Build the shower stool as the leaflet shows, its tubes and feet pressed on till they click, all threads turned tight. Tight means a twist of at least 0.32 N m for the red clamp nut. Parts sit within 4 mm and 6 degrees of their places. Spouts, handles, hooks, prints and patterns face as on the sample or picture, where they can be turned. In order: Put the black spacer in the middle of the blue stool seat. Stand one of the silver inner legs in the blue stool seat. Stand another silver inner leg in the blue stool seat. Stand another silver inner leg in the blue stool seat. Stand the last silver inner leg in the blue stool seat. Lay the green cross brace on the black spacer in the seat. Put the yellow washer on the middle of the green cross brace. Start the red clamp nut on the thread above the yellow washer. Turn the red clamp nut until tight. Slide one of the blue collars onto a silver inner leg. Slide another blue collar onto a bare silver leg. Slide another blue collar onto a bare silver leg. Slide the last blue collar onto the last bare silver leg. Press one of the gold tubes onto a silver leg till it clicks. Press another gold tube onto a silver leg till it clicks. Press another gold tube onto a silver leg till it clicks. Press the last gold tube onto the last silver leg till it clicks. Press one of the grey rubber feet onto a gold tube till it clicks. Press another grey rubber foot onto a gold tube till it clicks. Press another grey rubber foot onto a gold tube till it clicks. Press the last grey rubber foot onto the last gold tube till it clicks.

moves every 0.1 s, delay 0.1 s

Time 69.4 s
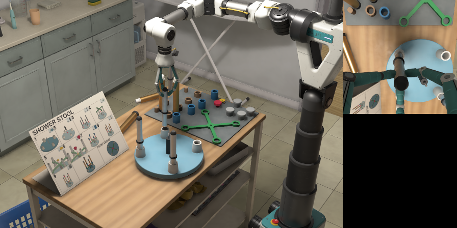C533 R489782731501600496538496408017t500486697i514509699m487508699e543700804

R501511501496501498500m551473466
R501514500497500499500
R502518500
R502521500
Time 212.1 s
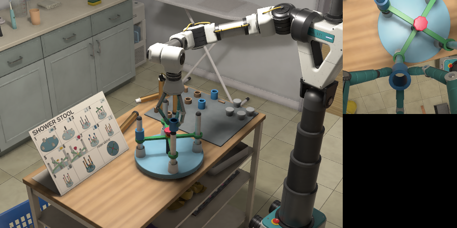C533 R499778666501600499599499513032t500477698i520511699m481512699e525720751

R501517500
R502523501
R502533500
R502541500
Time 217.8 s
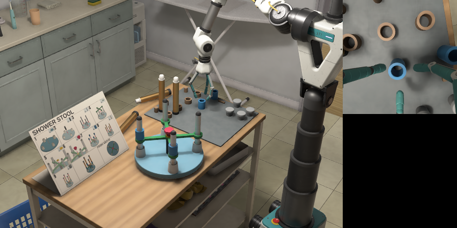C533 R538828807500600500599500513059t500463699i531518700m469518700e573674825

hold
hold
R500499496
hold
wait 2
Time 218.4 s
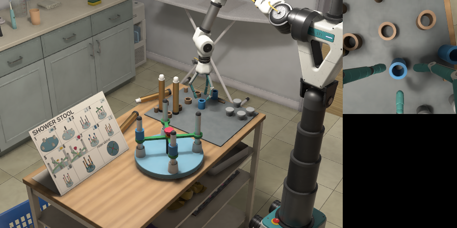C533 R538828806500600500599500513059t500463699i531518700m469518700e572674825

hold
R499509498
R498518498
R497525498
R499524499
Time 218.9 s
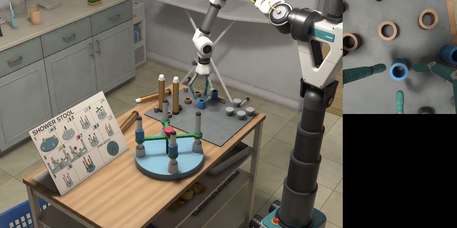C533 R537834806500600499599500513059t500463699i531518700m469518700e569678824

R500516499
hold
hold
hold
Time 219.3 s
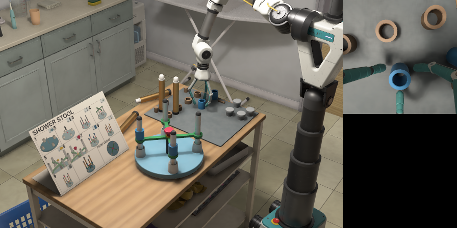C533 R537838807500600500599500513059t500463699i531518700m469518700e567682823

hold
Rt500503500i497499500m503498500
Rt500508500i493496500m508495500
Rt500512500i490494500m510494500
Rt500505499i494496498m506496498
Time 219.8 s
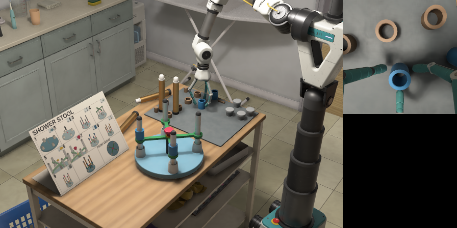C533 R537838807500600500599500513043t500472699i524514700m477513700e567682823

Rt500518495i477487492m523487492
Rt500501500i499499500m502499500
Rt500513497i484491496m517491495
Rt500527491i467481486m534481485
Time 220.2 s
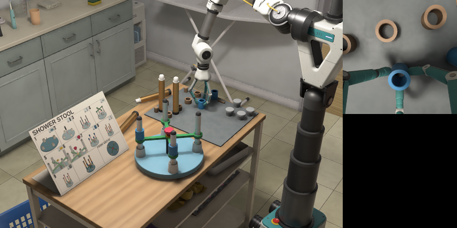C533 R537838807500600500599500513034t500476699i520512699m480511699e567682823

Rt500534487i458476479m542476479
Rt500529489i463478482m537478481
Rt500525491i467479485m534480484
Rt500523493i469480487m532481486
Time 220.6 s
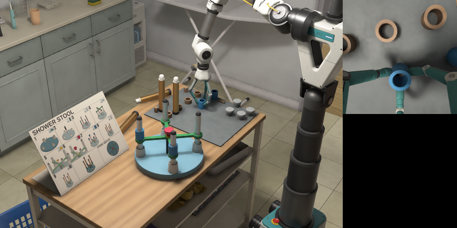C533 R537838807500600500599500513032t500478698i519512698m481511699e567682823

Rt500522493i470481487m531482486
Rm530482487
Rt500521494i471482488m529482488
R501494498t500520494m529482487
R501485498
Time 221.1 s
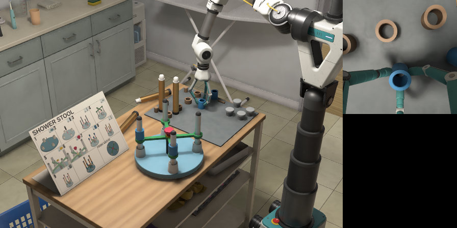C533 R537838806500600500599500513032t500477698i519512699m481511699e567681823

R499472494i472483488m529484488e515485506
R495460489e518479506
R489453479e515478503
R482454468e508484500
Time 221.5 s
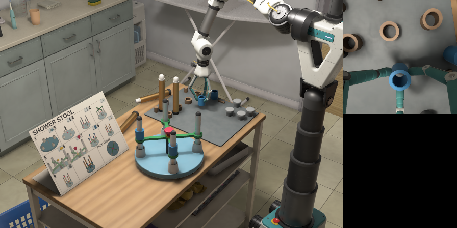C533 R536829805500600500599500513032t500477698i519512699m481511699e572674825

R476458459e500491497
R472461454t500519494i473483488m528484488e496498497
R471463452e492503496
R471464451e490507496
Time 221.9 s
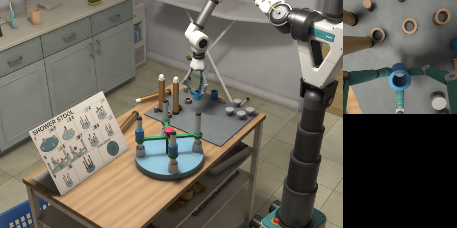C533 R526813789500600500599500513032t500477698i520512698m481511699e572671824

R471464451t500520494i472483488m529483488
R470464452
R471464452
R471465452
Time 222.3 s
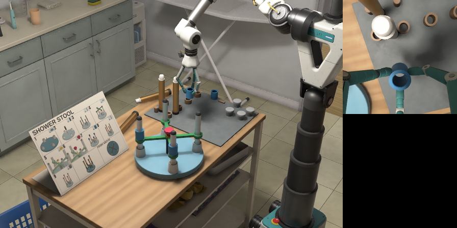C533 R517802775500600500599500513032t500477698i519512699m481511699e567674822

R471465452
R471464452
R471464452
R471464452
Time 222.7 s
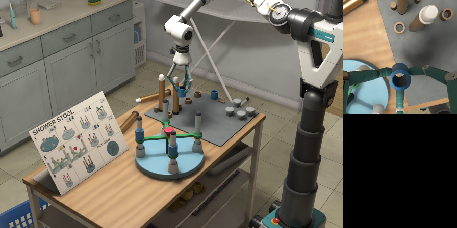C533 R506789757500600500599500513032t500477698i519512699m481511699e560681818

R471464452
R471464452
R473467454
R475472456t500519495i472484488m528484488
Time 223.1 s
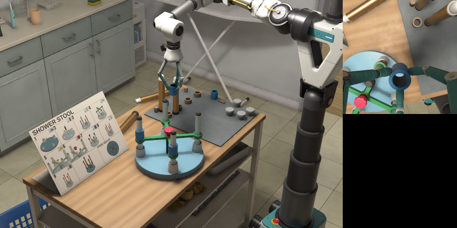C533 R495778740501600500599500513032t500477698i519512699m481511699e549694811

R480484465
R487499477
R495508489
R500507496
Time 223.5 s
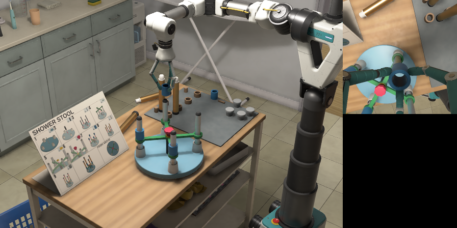C533 R489775731501600500599499513032t500477698i519512698m481511699e542703803

Ri473484489m528485488
hold
Rt500519495i474484489
hold
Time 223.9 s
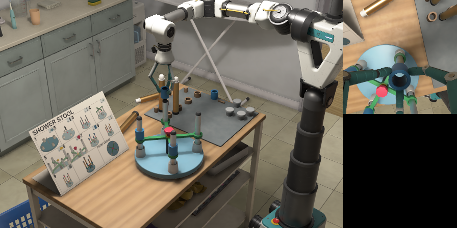C533 R489777730500600500599500513032t500477698i519511698m481511699e542703802

hold
Ri473485489m527486489
R502498501
R502498502t500518495i474486490m526486490
hold
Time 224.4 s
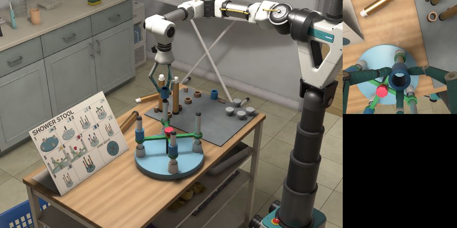C533 R489777731500600500599500513032t500477699i519511698m481511698e542703803

hold
hold
R502503499
R503508499
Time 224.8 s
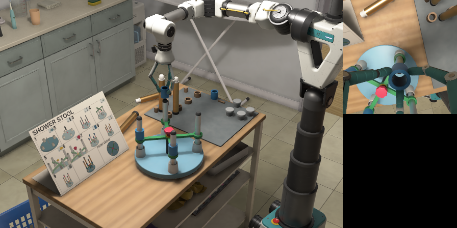C533 R489777731500600500599500513032t500477699i519511698m481511699e543703803

R503511499
R503513499t500517495i475486490m525487490
R502518499
R502525500
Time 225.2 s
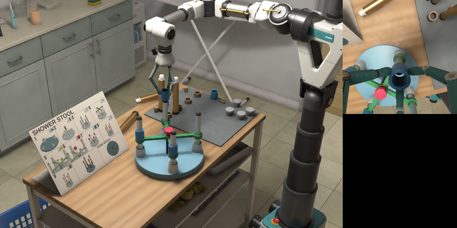C533 R490781731500600500599500513033t500477698i519511698m481511699e543704803

R502534500t500518495i474485490m526486490
R502541500
R502544500e498508496
R502544500
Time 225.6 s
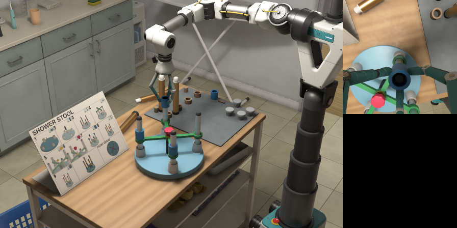C533 R490795731501600500599499513032t500477699i519511698m481511699e542707802

R502536500499500501500
R502528500
R502518501
R502512500
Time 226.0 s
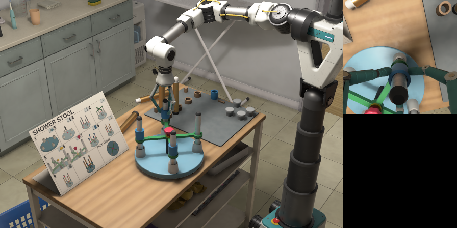C533 R490806731500600499599500513032t500477699i519511698m481511699e542709800

R502507500t500517495i475486490m525487490
hold
hold
Rt500518495i474485490m526486490
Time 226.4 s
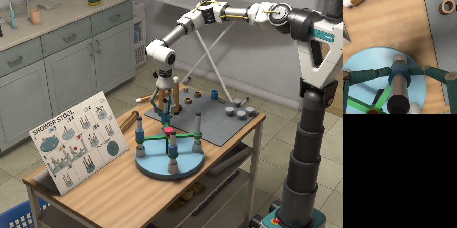C533 R490808731500600499599500513032t500477698i519511698m481511699e541710800

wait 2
Rt500509498i487492496m514493496
R503499499t500500499i500500501m500500501
Rt500499500i501500500m499500500
R503497498t500499500i501501500m499501500
R503489499t500499500i501501499m499501499
R502477499t500498500i502502500m498502500
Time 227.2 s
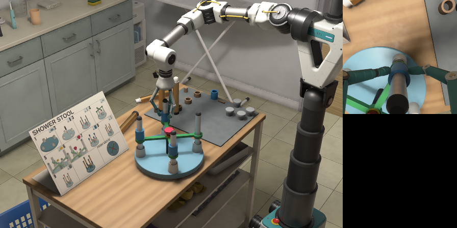C533 R490808731500600499599500513038t500473699i521512699m479512699e541710800

R502460499t500491500i508505500m492505500
R502448500t500489501i509505501m491505501
R503439502t500494501
R507441508m497502500
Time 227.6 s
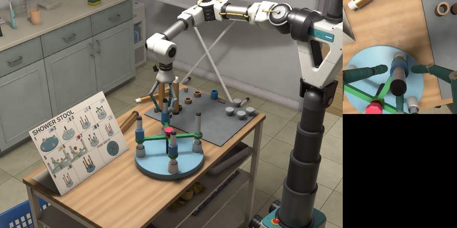C533 R490795731500600499599501513057t500463699i529517699m471517699e543705803

R516463523500496499500t500501500
R527490538500492499500m499501500
R534510549501490500500i501500500
R537518553500489500500e535454530
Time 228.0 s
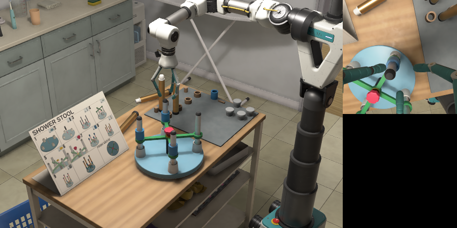C533 R497785741500600499598500520059t500464700i531518699m469518699e550693811

R538520554500489500500
R538521553500489499500
R538521554500490500500
R538521554500490500500
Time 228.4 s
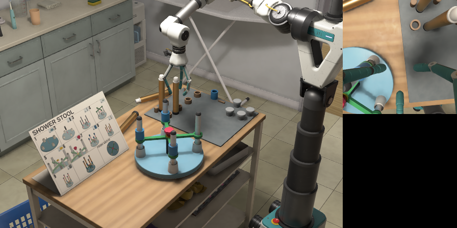C533 R509793760500600499595500532059t500464700i531518699m469518700e562678819

R538520554500489500500
R538520554500489500500e529477510
R538521553500489500500e529481510
R538521553500490500500e527486509
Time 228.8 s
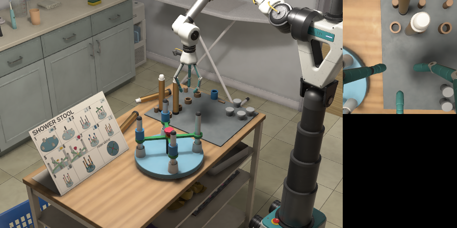C533 R520799776500600499590500543059t500464700i531518699m469518700e572668823

R538521553500489500500e524490508
R537520554501489500500e524493509
R537521554501489500500e523498510
R537521553500490500500e524503511
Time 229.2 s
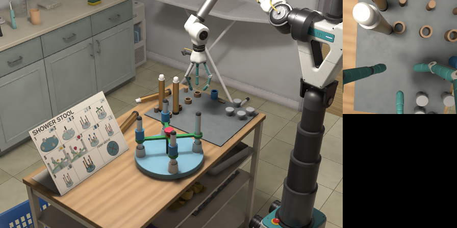C533 R533807795500600499584501554059t500464700i531518699m469518700e581664826

R537521553500490500500e525507512
R537521553500489500500e527511513
R537521553501489500500e530515515
R537521551501489500500e533520516
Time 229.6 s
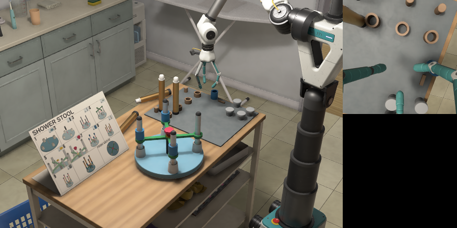C533 R546816816500600499576501565059t500464700i531518699m469518700e591665830

R533523546501490500500
R528525538500491500500
R519525525
R510523513
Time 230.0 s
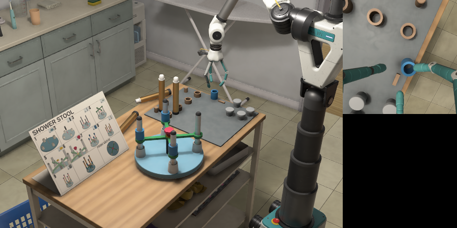C533 R556824830500600499569501573059t500464700i531518699m469518700e600673835

R504515504
hold
hold
R500499498501500500500
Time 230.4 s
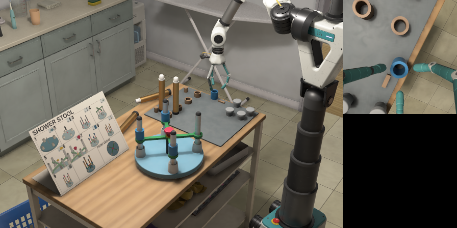C533 R557828832500600499568501573059t500464700i531518699m469518700e600676835

hold
hold
hold
hold
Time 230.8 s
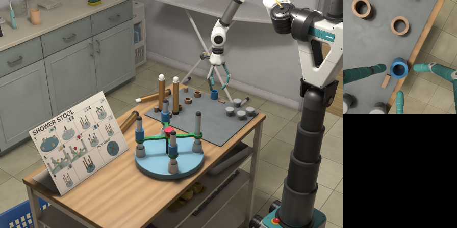C533 R557828832500600500568500573059t500464700i531518699m469518700e599676835

hold
R500499497
R499499497
hold
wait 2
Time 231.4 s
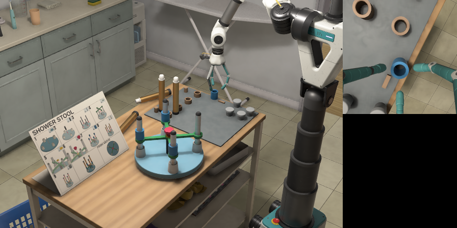C533 R557829832500600500568500573059t500464700i531518699m469518700e598676835

R499508499
R497518499
R497524499
R498524499
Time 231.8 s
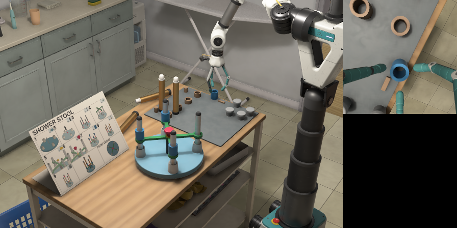C533 R556834832500600500568500573059t500464700i531518699m469518700e596680835

R499516499
R500507498
hold
hold
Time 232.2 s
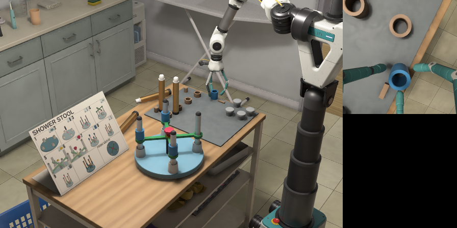C533 R556838832500600500568500573059t500464700i531518699m469518700e594683835

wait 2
Rt500506500i495497500m505497500
Rt500511500i490495500m510494500
Rt500511500i490494500m510494500
Rt500511497i487492496m513492496
